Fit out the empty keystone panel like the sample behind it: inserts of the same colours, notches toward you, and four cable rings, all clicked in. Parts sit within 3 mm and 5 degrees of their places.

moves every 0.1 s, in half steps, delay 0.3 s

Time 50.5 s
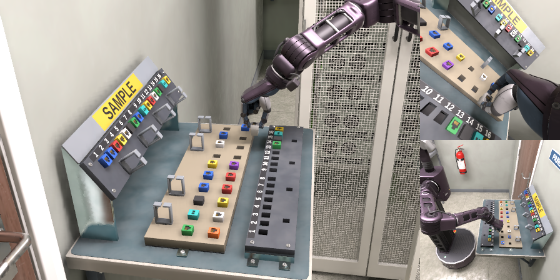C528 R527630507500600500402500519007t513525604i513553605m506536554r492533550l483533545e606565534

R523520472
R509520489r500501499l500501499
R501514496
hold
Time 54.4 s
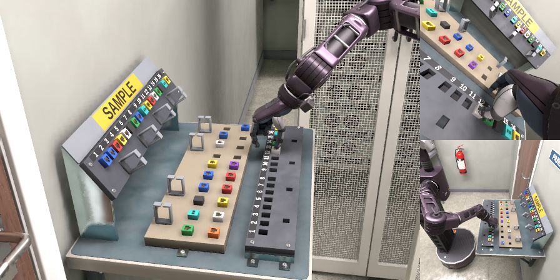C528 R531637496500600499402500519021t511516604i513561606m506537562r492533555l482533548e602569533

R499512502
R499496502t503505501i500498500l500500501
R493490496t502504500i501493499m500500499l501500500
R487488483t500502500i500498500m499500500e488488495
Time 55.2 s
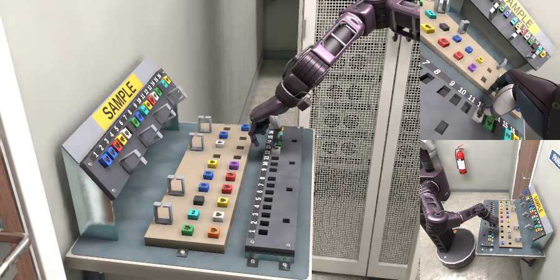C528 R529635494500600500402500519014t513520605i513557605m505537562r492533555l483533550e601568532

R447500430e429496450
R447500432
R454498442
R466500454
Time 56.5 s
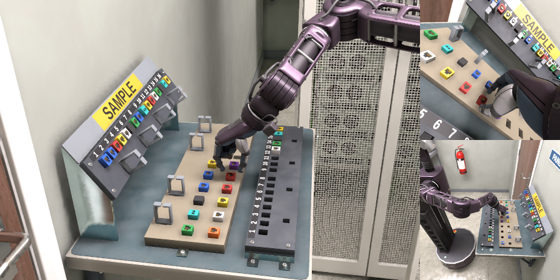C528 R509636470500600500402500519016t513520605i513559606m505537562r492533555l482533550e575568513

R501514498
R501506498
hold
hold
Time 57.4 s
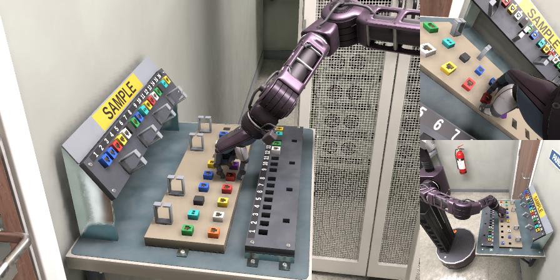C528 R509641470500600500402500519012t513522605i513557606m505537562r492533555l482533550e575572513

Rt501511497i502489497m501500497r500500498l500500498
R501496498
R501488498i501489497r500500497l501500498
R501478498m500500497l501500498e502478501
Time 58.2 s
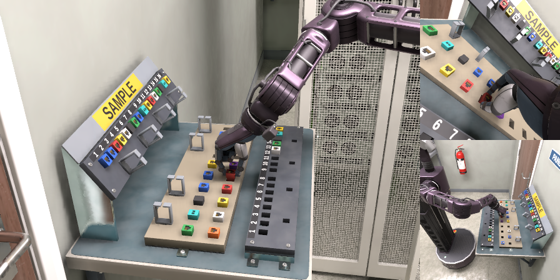C528 R509638470500600500402500519007t513525605i513553606m506537559r492533552l483533547e575570513

R562478542
R580492554m500500498r500501498l500500498
R588498558m500500498
R580502552
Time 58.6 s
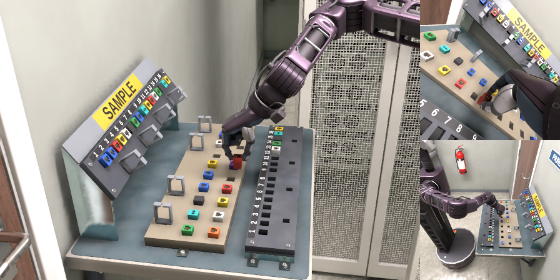C528 R515630474500600500402500519007t513525605i513553606m506537555r492533550l482533545e579564517

R567508543
R543516527m500501499r499501499l500501499
R520522513
R505518503
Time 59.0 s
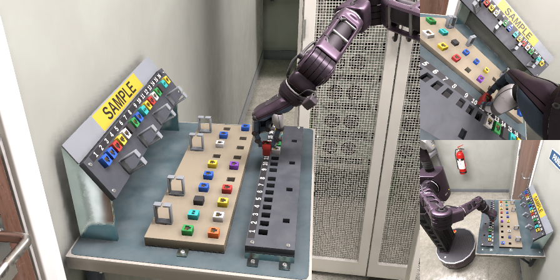C528 R532630486499600500402500520007t513525605i513553606m506537553r492534549l482533544e596565529

hold
Rr500501499l500501500
hold
hold
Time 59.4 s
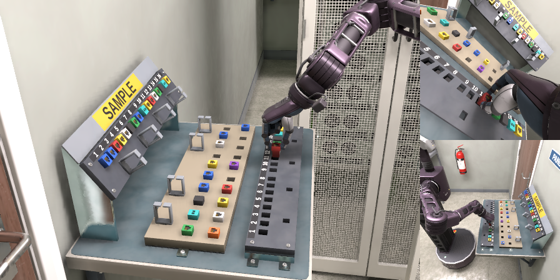C528 R536634489500600500402500519008t513525605i513553606m506538552r491535548l482534543e602568533

hold
hold
R499500496
hold
R499500498
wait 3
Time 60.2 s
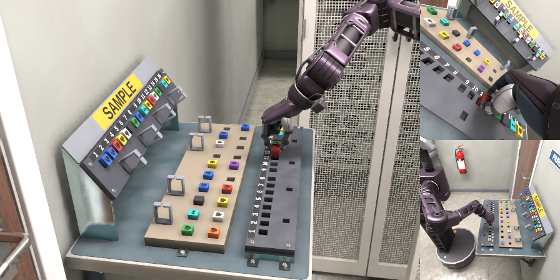C528 R536634488500600500402500520008t513525605i513553606m506538552r491536547l482535543e601568532

R501500498501498502500
R502502499499496502500
R502506499
R499510498
R499512498
R501512498e498500499
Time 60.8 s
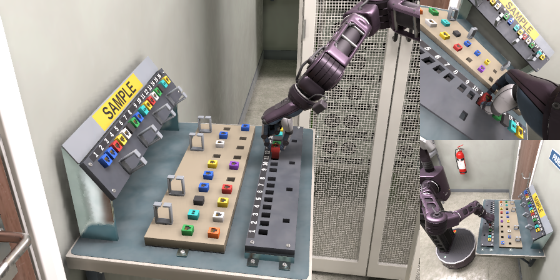C528 R536634489499600499402499518008t513525605i513553606m506538552r491536547l482535543e602568533

R501510498
R501510498
R501510498
R501508498
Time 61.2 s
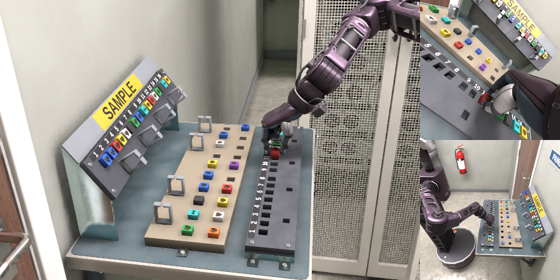C528 R536637489499600499402499518008t513525605i513553606m506538552r491536547l482535543e602569533

hold
hold
hold
R501500498t500505499i501494499
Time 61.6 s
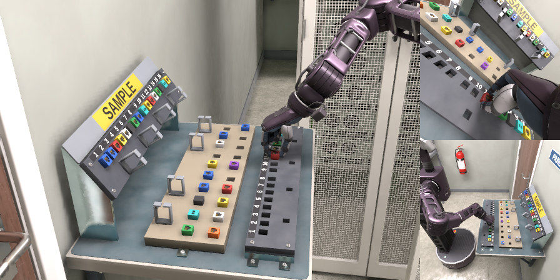C528 R536639489499600499402499518008t513525605i513553606m506538552r491536547l482535543e601570532

R501502498t500499500i500499500
Rt500498500i500502500
R499498498t500496500i500504500
R499492498502502499500t500492500i500508499m500500502r500500501l500500501
R498484499501504498500t500494500m500497504r500497503l500500503
R492480500i500504499m500498506r500498505l500499503
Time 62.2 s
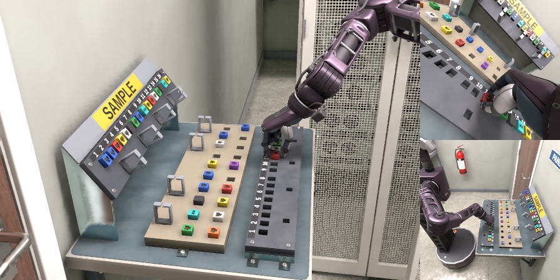C528 R536639489499600499402499518010t513524605i512555606m506538552r491536547l482535543e601570532

R484482503i500501500m500499506r500499503l501498505
R478490504i500499500m500500505r500500502l501498503
R476498503t500501500m499501504r500500502
R482508501l500500501
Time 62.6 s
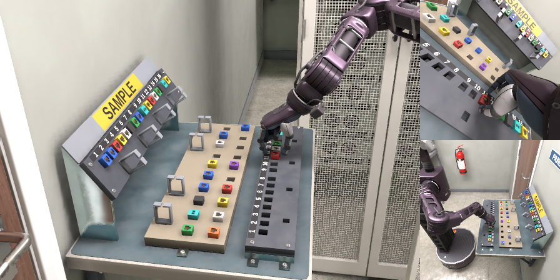C528 R535637489500600499402500520019t513518605i512562605m506536556r491533550l481535545e600569532

R490518501r500500502l500500502
R496522501m500500501r500500502
R500530500
R500530500r500500502
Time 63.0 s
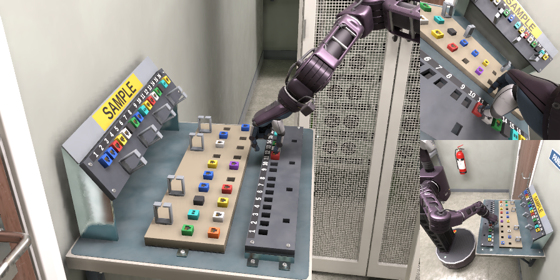C528 R530636490500600499402500519018t513518605i513561605m505536562r492533553l482533548e598568531

R501530502502500499500t501502500
Rt501502500
hold
R499526502t501502500
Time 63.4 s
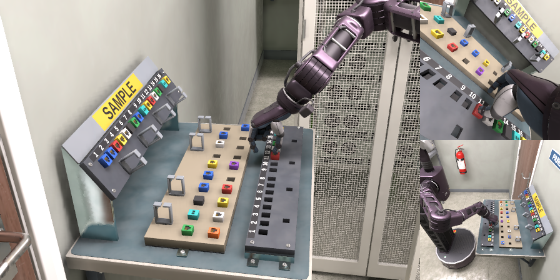C528 R530637490500600499402500519019t512517604i513561605m505536562r492533555l482533550e597569530

R499510502t502503501
R497496503t501503501i500498500e505492503
R487488499t500503500i500495499m500500499r500500499e498488499
R477486492t500508498i501490498m500500497r500500498l501500498e485490492
R458490485t500508498i501490498r500500497e470494484
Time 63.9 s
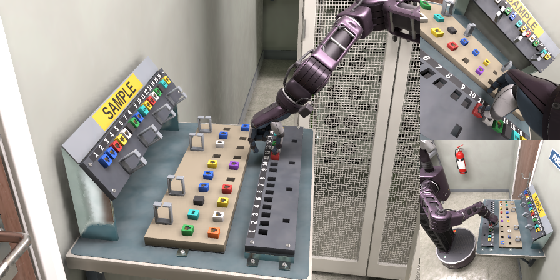C528 R530637490501600499402501519019t513517604i513561605m505536562r492533556l482533550e597569530

R439494484t500499501i500502501m500500501r500500501l501500500e454496472
R418498482m500500502l500500501e440494459
R407498479r500500501
R415498481t500498500r500501501
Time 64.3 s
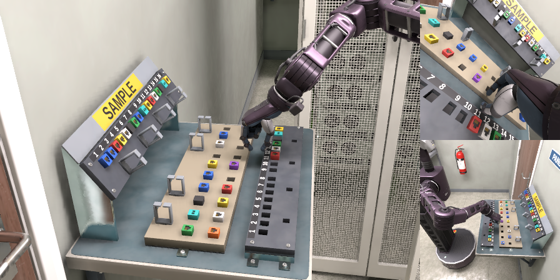C528 R523635489500600500402500519007t513525603i514552604m505536560r492533554l482533549e594567528

R431500485
R453504489m500500501
R473506491
R488504495
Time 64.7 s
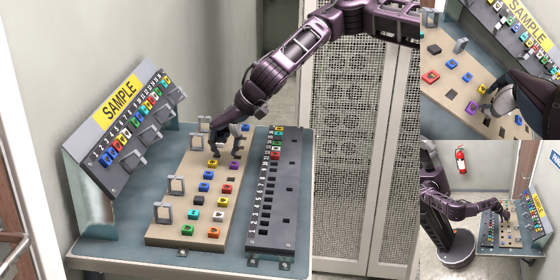C528 R505635485501600500402501519015t513520605i513558605m505536562r492534555l482533550e581566519

hold
hold
hold
hold
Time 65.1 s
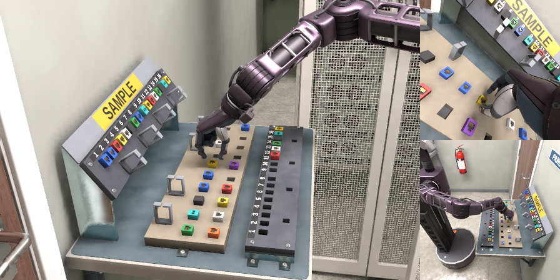C528 R499636484500600500402500519015t513520604i513559605m505536563r492534556l482533550e576568514

hold
hold
R504500499
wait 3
R501512496
R501524496
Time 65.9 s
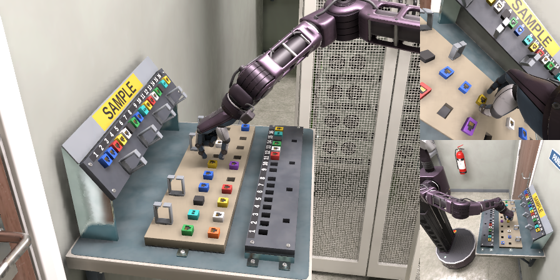C528 R499636484500600500402500519015t513520604i513559605m505536563r492534556l482533550e576568514

R499524498
R501514498
R501506498
hold
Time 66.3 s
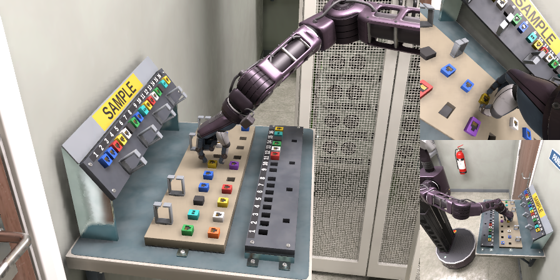C528 R499639484500600500402500519015t513520604i513559605m505536563r492534556l482533550e576570514

hold
Rt500505500i500495500
hold
Ri500494500
Rt500504500i500494500
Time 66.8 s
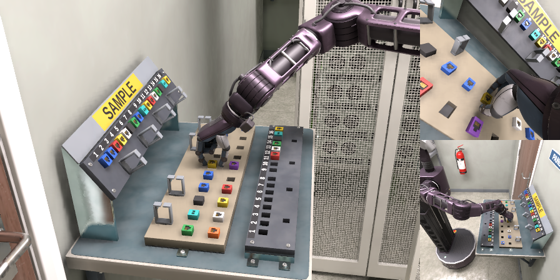C528 R499641484500600500402500519015t513520604i513559605m505536563r492534556l482533550e575571514

Rt500501500i500497499
Rt500505499i501494498m500500499r500500499
R501498498t500509497i501491496m500500497r500500497l500500498
R501492498i501491497l501500498
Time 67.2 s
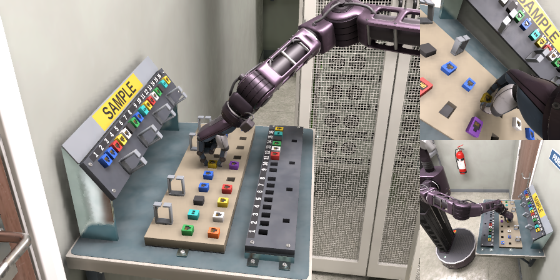C528 R499641484500600500402500519009t513524605i513554606m505536563r492534556l482533550e575571514

R501482498t500509498i501491498m500500497
R503472497t501509498m500500497r500500498l501500498
R505464496r500500498e505472503
R516458497m500500497r500500498l500500498
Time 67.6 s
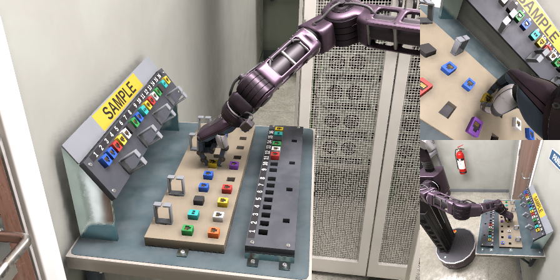C528 R499640484500600500402500519007t513525604i513553605m505536560r492534554l482533548e575571514

R534456496
R567468495m500500497r500500498l500500498
R596486493
R612496493
